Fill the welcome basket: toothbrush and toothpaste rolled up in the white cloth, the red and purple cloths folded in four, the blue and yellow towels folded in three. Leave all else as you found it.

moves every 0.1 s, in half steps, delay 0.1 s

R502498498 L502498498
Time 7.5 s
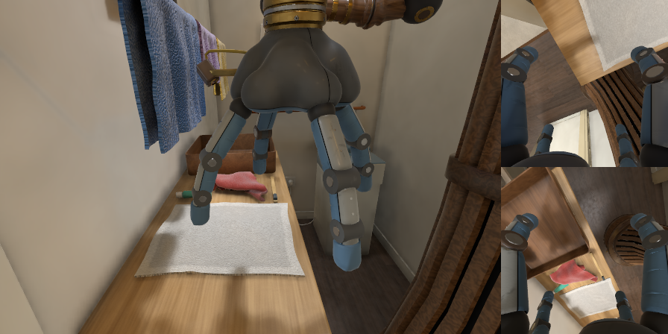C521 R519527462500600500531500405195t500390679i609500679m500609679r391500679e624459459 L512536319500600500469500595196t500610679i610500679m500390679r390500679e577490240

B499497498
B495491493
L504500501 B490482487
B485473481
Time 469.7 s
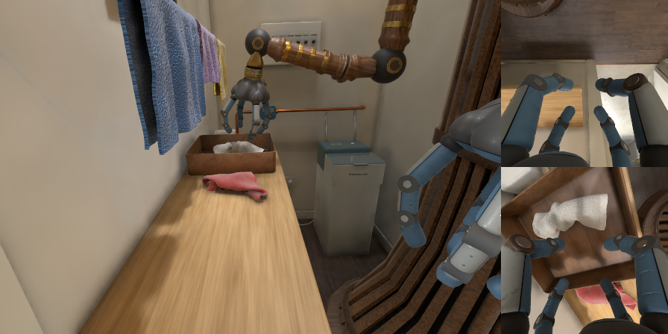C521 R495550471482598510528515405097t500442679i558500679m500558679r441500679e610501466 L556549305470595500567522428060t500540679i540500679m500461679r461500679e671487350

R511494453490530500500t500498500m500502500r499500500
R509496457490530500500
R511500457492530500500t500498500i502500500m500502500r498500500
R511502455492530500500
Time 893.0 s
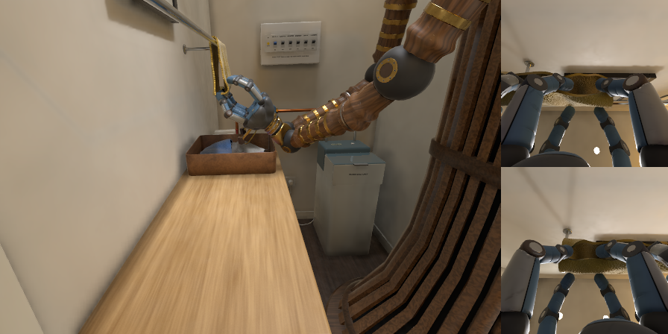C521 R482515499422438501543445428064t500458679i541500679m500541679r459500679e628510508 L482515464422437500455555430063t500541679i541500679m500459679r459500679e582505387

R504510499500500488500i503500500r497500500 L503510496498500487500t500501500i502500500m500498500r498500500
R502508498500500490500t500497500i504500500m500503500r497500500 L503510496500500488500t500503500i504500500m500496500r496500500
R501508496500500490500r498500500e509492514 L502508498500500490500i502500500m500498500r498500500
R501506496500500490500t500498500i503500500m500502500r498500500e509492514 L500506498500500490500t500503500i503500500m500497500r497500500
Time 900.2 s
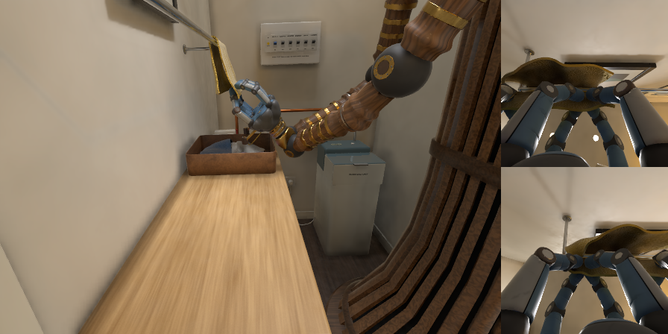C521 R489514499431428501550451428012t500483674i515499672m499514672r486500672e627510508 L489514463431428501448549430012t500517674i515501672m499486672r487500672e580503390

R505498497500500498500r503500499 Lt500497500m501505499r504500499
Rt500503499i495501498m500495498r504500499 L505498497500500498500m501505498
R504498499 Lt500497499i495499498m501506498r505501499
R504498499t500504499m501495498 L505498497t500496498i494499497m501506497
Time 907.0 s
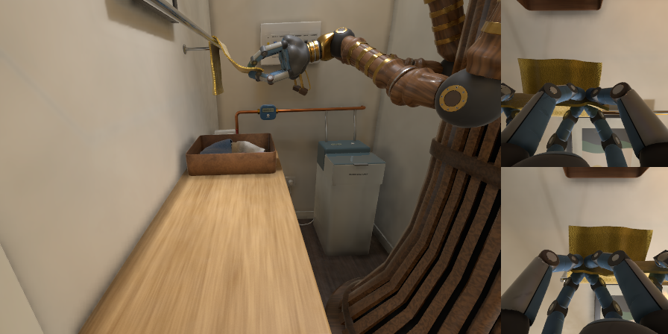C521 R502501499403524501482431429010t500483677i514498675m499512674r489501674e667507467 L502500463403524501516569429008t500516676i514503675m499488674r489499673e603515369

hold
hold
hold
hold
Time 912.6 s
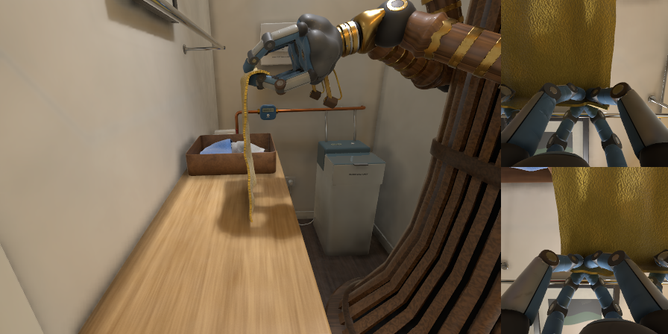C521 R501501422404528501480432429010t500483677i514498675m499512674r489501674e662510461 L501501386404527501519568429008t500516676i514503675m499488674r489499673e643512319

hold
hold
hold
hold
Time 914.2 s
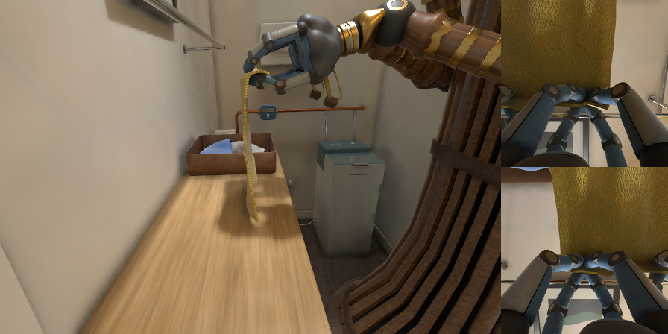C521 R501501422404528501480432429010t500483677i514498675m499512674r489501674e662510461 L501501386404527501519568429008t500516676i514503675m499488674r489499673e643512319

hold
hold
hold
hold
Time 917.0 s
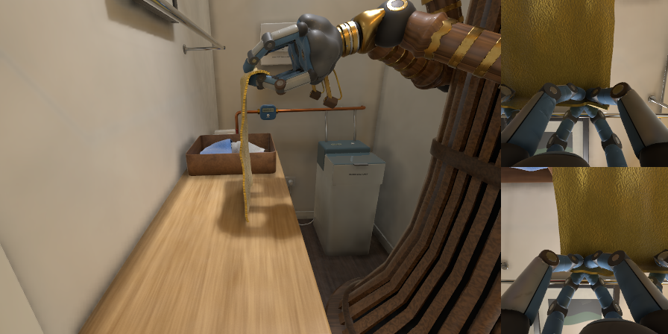C521 R501501422404528501480432429010t500483677i514498675m499512674r489501674e662510461 L501501386404527501519568429008t500516676i514503675m499488674r489499673e643512319

hold
hold
hold
hold
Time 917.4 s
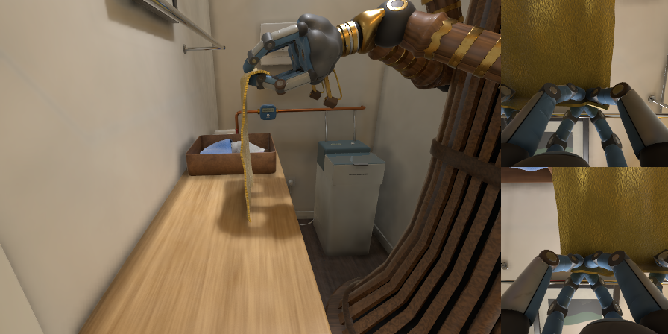C521 R501501422404528501480432429010t500483677i514498675m499512674r489501674e662510461 L501501386404527501519568429008t500516676i514503675m499488674r489499673e643512319

hold
hold
hold
R491498502 L492498500
R481498502 L481498502
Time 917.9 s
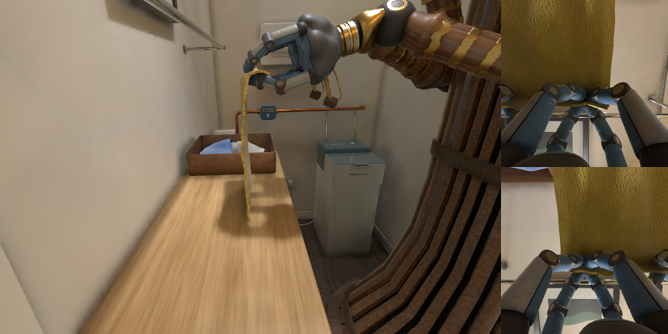C521 R501501422404528501480432429010t500483677i514498675m499512674r489501674e661510461 L501501386404527501519568429008t500516676i514503675m499488674r489499673e642513320

R475498503500500498500 L475498501
R473498503 L473498501500500498500
R477498502500500498500m501491496 L475498501501500496500
R480496500500500498500 L479496502
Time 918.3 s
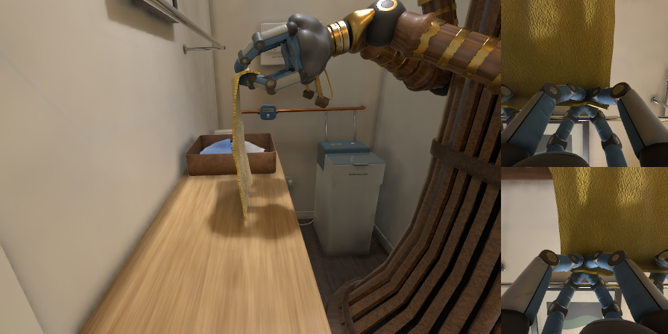C521 R495501423404529501479432429010t500483677i514498675m499513674r489501674e653513460 L494501387404529501520568429008t500516676i514503675m499488674r489499673e638514324

R485498501499500496500 L487496502500500498500
R494498501499500496500 L496496501501500496500
R508502500501500496500t500510495 L506502499499500494500
R520506500501500494500 L518506500499500494500
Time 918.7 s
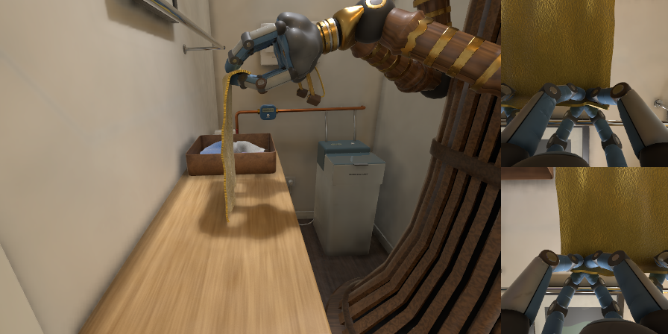C521 R492501423405531501477433430010t500483677i514498675m499512674r489501674e650514460 L492501387405531501521567429008t500516676i514503675m499488674r489499673e636515326

R533512500500500492500 L533512500501500494500
R543518500500500492500i489502494m501490495r509499495 L543520500500500492500
R547522501500500490500 L549522502500500490500
R549526502500500488500 L551526500500500488500
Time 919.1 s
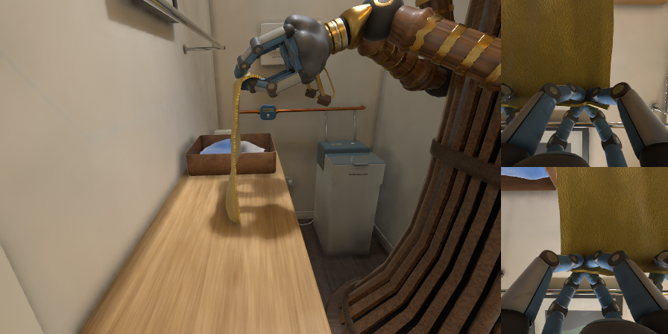C521 R500505423407537501473434429010t500483678i514499676m499513675r489501674e657511461 L499505387407537501525566429008t500516676i514503675m499488674r489499673e640514322

R551532502499502485500 L551532500499500485500
R553538501499502484500 L551538500499500484500
R553542501500500482500 L551540502500500482500e517490479
R553542501500500482500e523490525 L551542500500500482500e515490478
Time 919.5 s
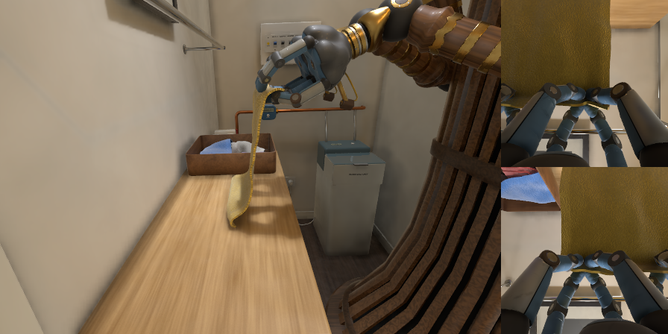C521 R511513423412547501465438430010t500483678i515499676m499513675r489501674e666508462 L511513386412547501532563429008t500516676i514503675m499488674r489499673e645511317

R549540500501500484500t500511494e519492528 L551540500500500482500
R547536501501500484500e524490515 L549536502499500484500
R546532503499500484500i488502493 L547532501501500486500
R547530501499500485500e519490518 L545532501501500486500
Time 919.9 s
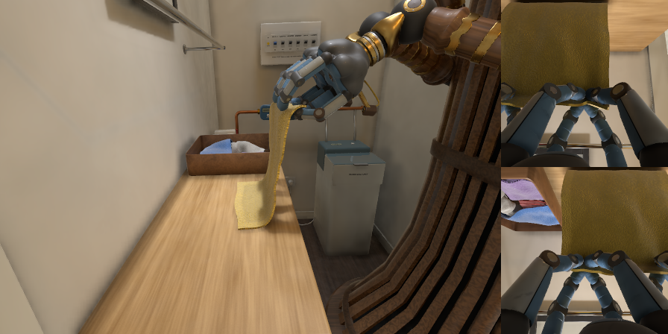C521 R522522422419558501458442430010t500483678i515498676m499512675r489501674e671505466 L522522386418557501540558429008t500516676i514503675m500488674r489499673e649509313

R543528500500500488500e508496530 L543528500499500485500
R536524501500500488500e507496524 L536524501498500487500
R528520502500500490500e508492510 L528520502500500490500
R520514500501502494500 L520514500
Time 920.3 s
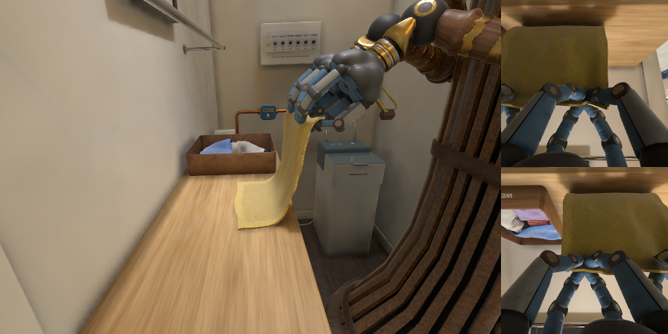C521 R531528422424565500453446430010t500483678i515498676m499512675r489501674e674503471 L531528386424565501545554429008t500516676i514503675m500488674r489499673e652507311

R510506500501500496500 L510506500501500496500
R504502501500500498500
hold
L500500500
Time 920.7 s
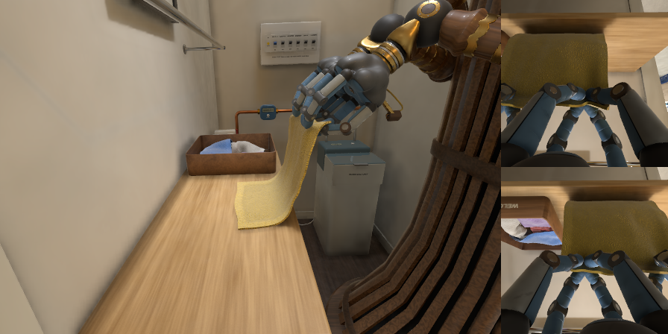C521 R533530422426567501452448430009t500483678i515498676m499512675r489501674e675503471 L533530386426567501546553429008t500516676i514503675m500488674r489499673e653507311

hold
hold
hold
hold
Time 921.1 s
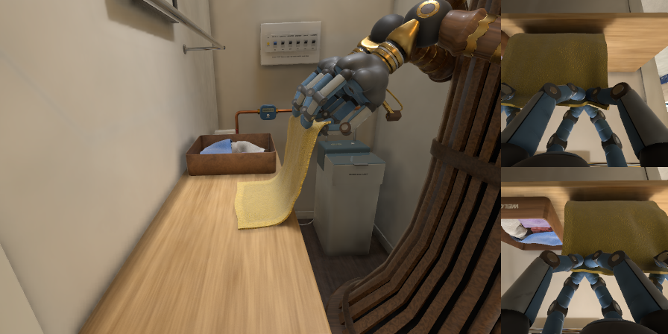C521 R533530422426567501452448430010t500483678i515498676m499512675r489501674e675503471 L533530386426567501546553429008t500516676i514503675m500488674r489499673e653507311

hold
hold
hold
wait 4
R506500499 L508500500
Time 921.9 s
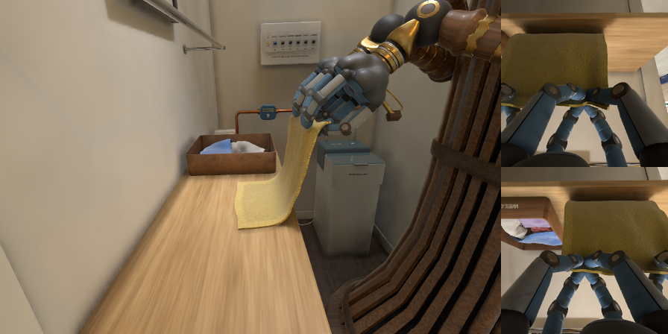C521 R533530422426567501452448430010t500483678i515498676m499512675r489501674e675503471 L533530386426567501546553429008t500516676i514503675m500488674r489499673e653507311

R515500497 L515500497
R521500496498500498500 L521500496498500498500
R523500497 L523500497
R521500496500500498500 L521502496
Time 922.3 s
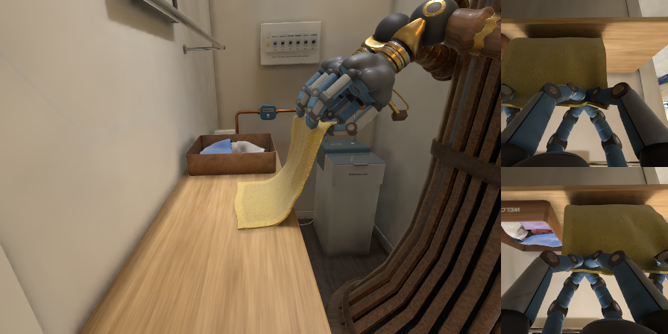C521 R537530421426568501451448430010t500483678i515498676m499512675r489501674e678501471 L537530385426568501547552429008t500516676i514503675m500488674r489499673e655505309

R515500497 L517502497
L509500498498500498500
R502500500
hold
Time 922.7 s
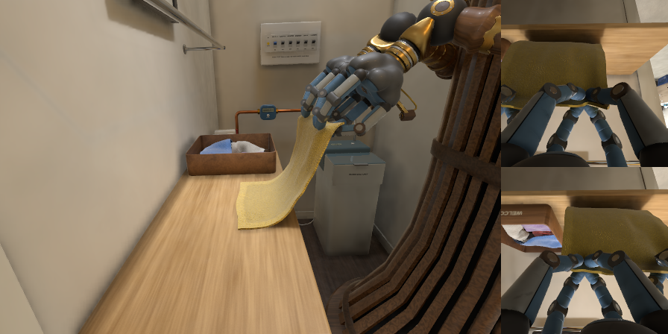C521 R539530421427568501451448430010t500483678i515498676m499512675r489501674e679500472 L539530385427568501547551428008t500516676i514503675m500488674r489499673e656504308

hold
hold
hold
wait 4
R492500500500500498500 L492498500
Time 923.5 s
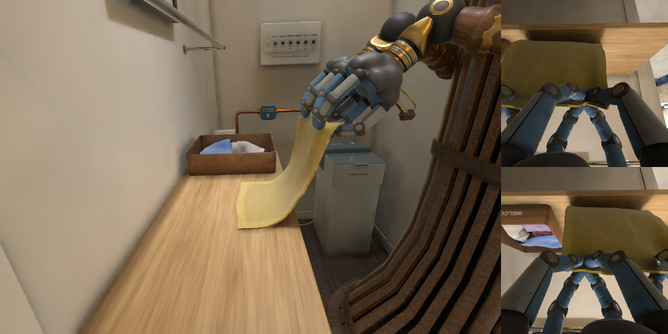C521 R539530421427568501451448430010t500483678i515498676m499512675r489501674e679500472 L539530385427568500547551428008t500516676i514503675m500488674r489499673e656504308

R480500500499500496500 L480498500500500498500
R469500500499498494500 L469500500501500494500
R461500500500498492500 L462500498502500492500
R455498499500500490500 L458498498500498490500
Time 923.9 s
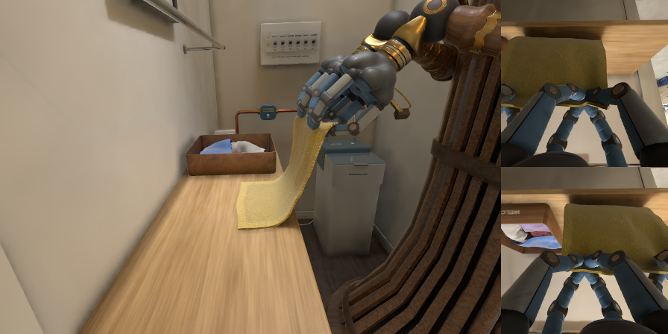C521 R533530421430571500449450430009t500483678i515498676m499512675r489501674e671505469 L533530384429571501549550429008t500516676i514503675m500488674r489499673e652507312

R453498499500500488500 L455498499500500488500
R451500498500500488500 L449500498500500488500
R449502498499500485500 L447500498501500486500
R447504498499500484500 L447502498499500484500
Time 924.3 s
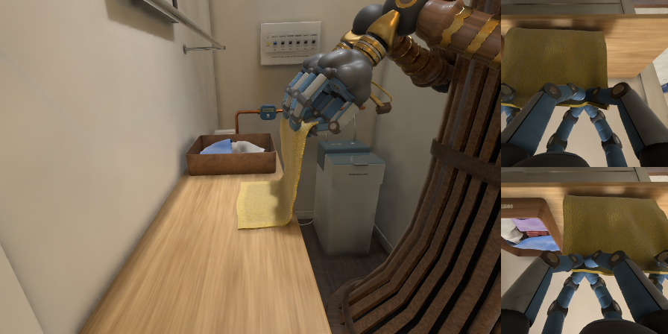C521 R524530420436576500445454430009t500483678i514498676m499512675r489501674e654513464 L523530384435576501553546429008t500516676i514503675m500488674r490499673e642513323

R447506498501500484500m501490495 L449506498499500484500
R455510499501500484500 L456510497501500486500
R465514499499500485500 L464514497500500488500t500493496
R472518498498500487500 L472518498498500487500
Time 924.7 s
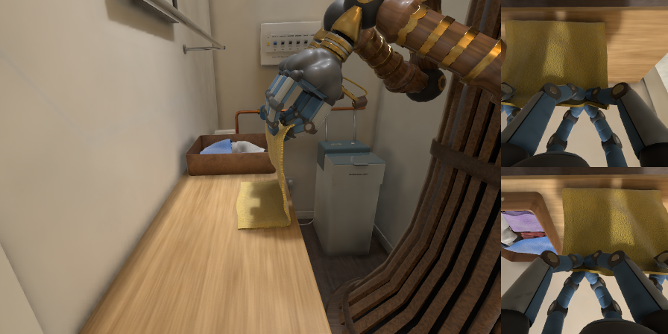C521 R513533420446584501440462430009t500483678i514498676m499512675r489501674e635517461 L512533384445583501558540429008t500516676i514503675m500488674r490499673e630517333

R474524499500500488500 L476522499498500487500
R473526501500500490500 L476526499500500490500
R473526501498500489500 L474526499500500490500
R474526499498500487500 L472524498500500488500
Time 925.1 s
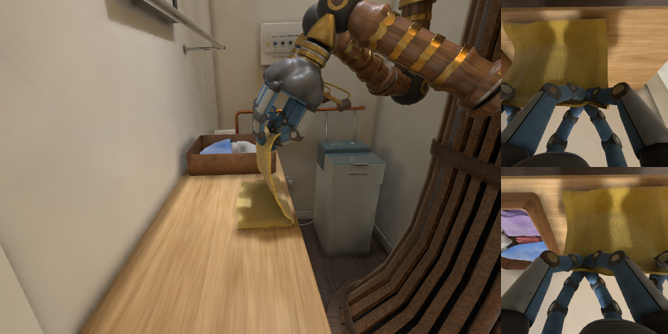C521 R507539419453588501437467430009t500483678i514498676m499512675r489501674e624518461 L507539383453588501561534429008t500516676i514503675m500488674r490499673e623518339

R474526499500500488500 L474524499500500488500
R476524499500500490500 L474524499500498490500
R478522500500500490500 L476524499500500490500
R478522500500498490500 L480522498500500490500
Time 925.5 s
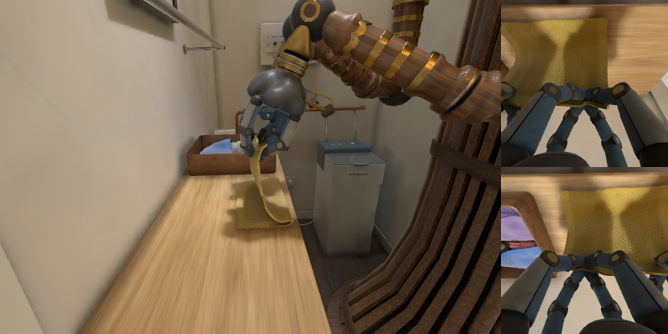C521 R501545419461592501434472430009t500483678i514498676m499512675r489501674e614518461 L500545383461592501565528429008t500516676i514503675m500488674r490499673e615519344

R478522500500498490500 L480520498500500492500
R480520500500500492500 L478520500500500492500
R480518500499500494500 L480518500500500492500
R482518500499500494500 L480516500499500494500
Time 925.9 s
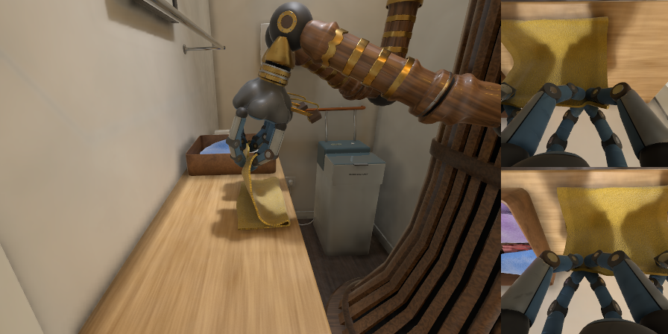C521 R496550419468595500432477430009t500483678i514498676m499512675r490501674e606518462 L495550383468595500566523429008t500516676i514503675m500488674r490499673e609518348

R482516500499500494500 L482516498501500494500
R484514499499500494500 L484514499501500494500
R486512499499500494500 L486514499499500496500
R490510500 L490510500499500496500
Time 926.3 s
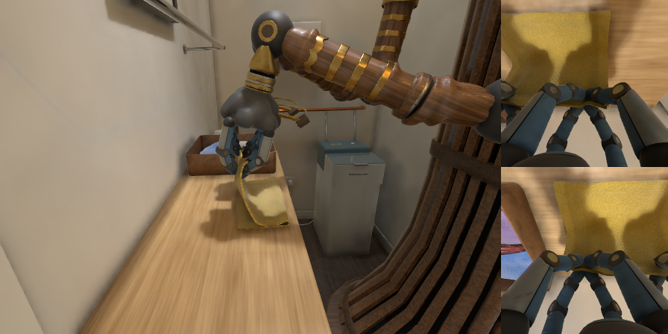C521 R491554419473596500431481430009t500483678i514498676m499512675r490501674e600517462 L491554383472596501567520429008t500516676i514503675m500488674r490499673e604518351

R492506500500500498500 L494506501
L498502500
hold
hold
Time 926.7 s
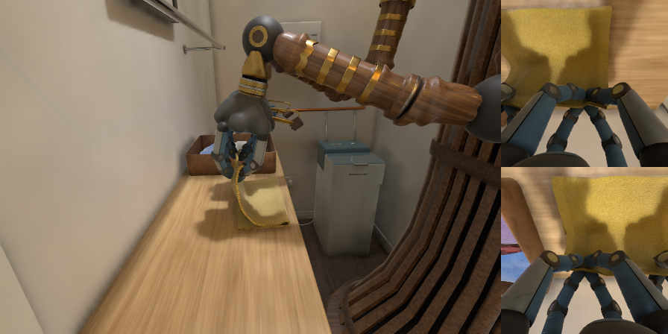C521 R490555419474597500431482430009t500483678i514498676m499512675r490501674e598517462 L489555383474597500568518429008t500516676i514503675m500489674r490499673e602518351

R502500500
hold
hold
hold
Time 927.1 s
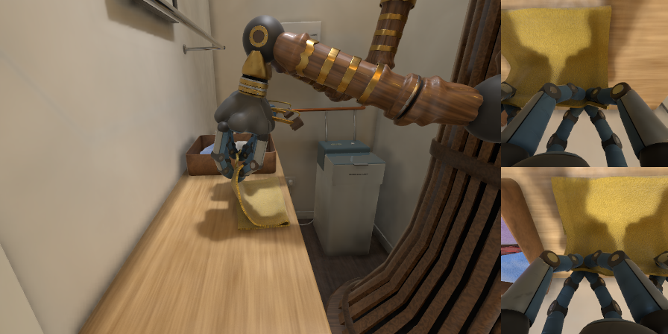C521 R490556419474597500431482430009t500483678i514498676m499512675r490501674e598517462 L489555383474597500568519429008t500516676i514503675m500489674r490499673e603518351

hold
R504502501 L504504501
R506508501500500502500 L506510499502500502500
R510514502499500506500 L510514500501500506500
R514518501500500510500 L515516499500500508500
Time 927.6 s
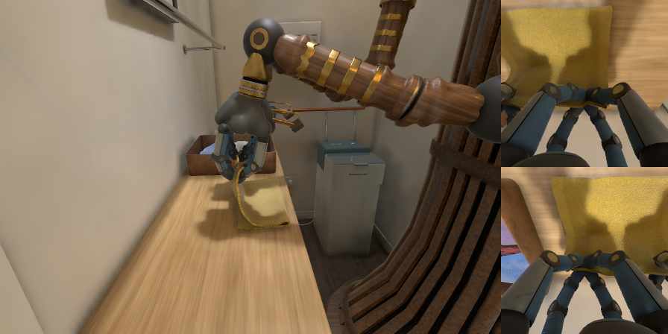C521 R490557419473596500431481430009t500483678i514498676m499512675r490501674e601517462 L490557383473596501567520429008t500516676i514503675m500489674r490499673e605518350

R516520499500500510500 L518520500500500510500
R518520500500500512500 L518522500500500512500
R524520501501500516500 L522522500499500514500
R528522502500500520500 L529522500500500518500
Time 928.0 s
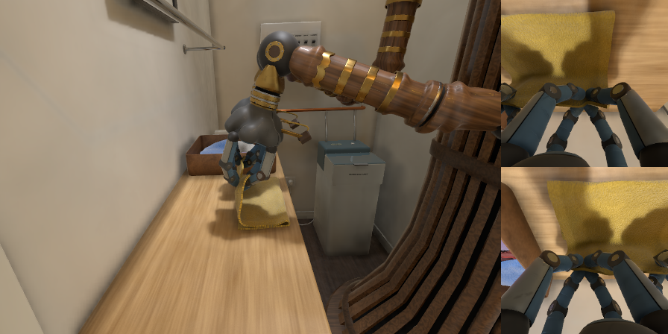C521 R493562419465594500433475430009t500483678i514498676m499512675r490501674e613518461 L493562383465594500566525429008t500516676i514503675m500488674r490499673e614519345

R533522500500500522500 L535522499502500523500
R536522501501500525500 L537522499501500525500
R533520500501500525500 L533518499499500524500e561492449
R529516500502502523500 L529518500500500522500
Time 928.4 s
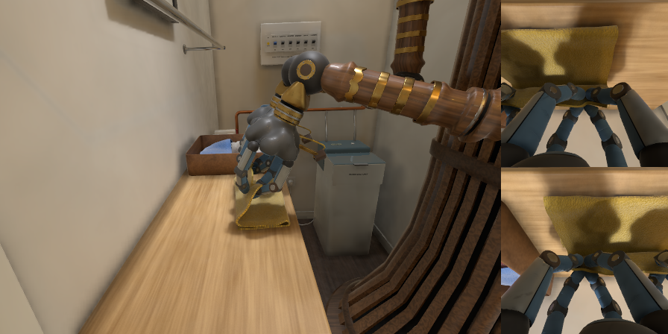C521 R500567419450587500438464430009t500483678i514498676m499512675r489501674e632518461 L499566383450587501561536429008t500516676i514503675m500488674r489499673e628517334

R524516501500502522500 L524516501500500522500
R524516501500500522500 L522514500500500522500
R524514501500500520500 L522512500500500520500
R524512501500500518500 L524512501500502518500
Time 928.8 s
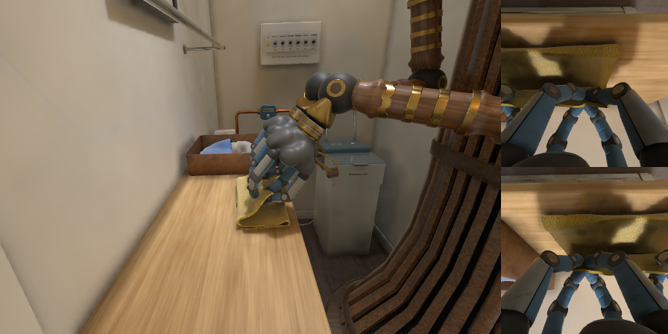C521 R505570419435576500445454430009t500483678i514499676m499512675r489501674e645515462 L504570383435576500553546429008t500516676i514503675m500488674r489499673e638515327

R524510501501500516500m501489494e548486495 L525512499501500516500
R524510501501500516500 L524510501501500516500
R522510502501500516500 L522510500501500516500
R522510500499500516500 L522510500501500516500
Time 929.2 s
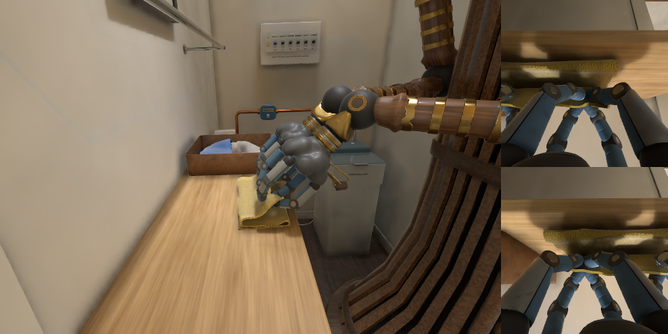C521 R509572419427569501451449430009t500484678i514499676m499512676r489501674e655512461 L509572382427568501548552429008t500516676i514503675m500488674r489499673e645512322

R522508500499500514500 L522508500499500514500
R520506502501500515500 L522508500500500512500
R516504501500500510500 L516504501500500510500
R514506501499500506500e513494507 L512504500501500506500
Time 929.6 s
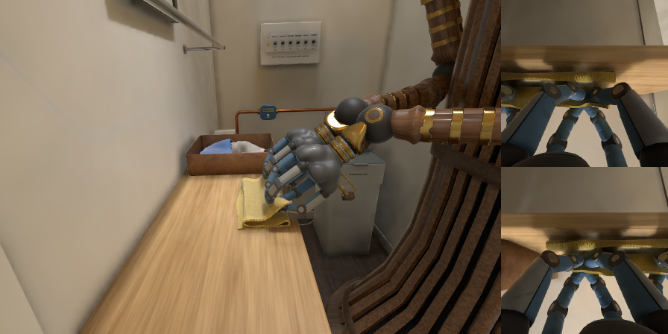C521 R513574419420561501457444430009t500484678i514499676m499513676r489502674e662509460 L513574383421561501542556429008t500516676i514503675m500488674r489499673e651510321

R506502501e504498509 L506502499499500504500
R502500500500500502500e501500504
hold
hold
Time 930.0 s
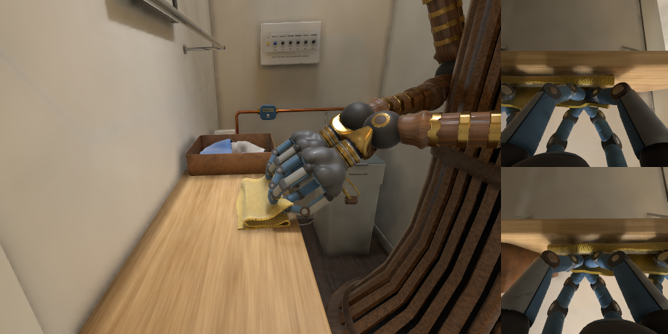C521 R514574418419559500458442430009t500484678i514499676m499513676r489502674e663509461 L514574382419559501541557429008t500516676i514503675m500488674r489499673e652510321

R496500501 L496500501
R492500500502500500500 L490500500
R489500502 L490500500
R492500500 L492500500
